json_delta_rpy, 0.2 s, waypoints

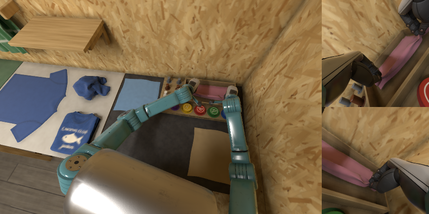R 738 -141 47, 29 -2 -96, 96 -5 29, 0, tips 14 37 124, 21 46 124, 3 44 124. L 709 46 52, 29 -1 -96, -95 4 -29, 0, tips 15 -36 123, 21 -45 124, 7 -44 124. Base. Camera 186 -28 781, 41 25 -88, 42 -90 -6

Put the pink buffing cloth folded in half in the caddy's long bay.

{"right": {"position": {"x": -3.8, "y": -1.4, "z": -4.1}, "rotation": {"roll": 0.1, "pitch": 0.8, "yaw": 0.0}, "thumb": {"thumb_x": 4.1, "thumb_y": 26.8, "thumb_z": -11.9}, "index": {"index_x": -2.7, "index_y": -15.9, "index_z": -8.3}, "middle": {"middle_x": 1.5, "middle_y": -6.1, "middle_z": -3.8}}, "left": {"position": {"x": -4.0, "y": -0.6, "z": -3.2}, "rotation": {"roll": 0.0, "pitch": 0.8, "yaw": -0.3}, "thumb": {"thumb_x": 3.7, "thumb_y": -22.9, "thumb_z": -9.6}, "index": {"index_x": -2.4, "index_y": 16.1, "index_z": -8.8}, "middle": {"middle_x": -1.5, "middle_y": 5.6, "middle_z": -3.4}}, "base": {"forward": 0.0, "left": -0.1, "turn_left": 0.0}}
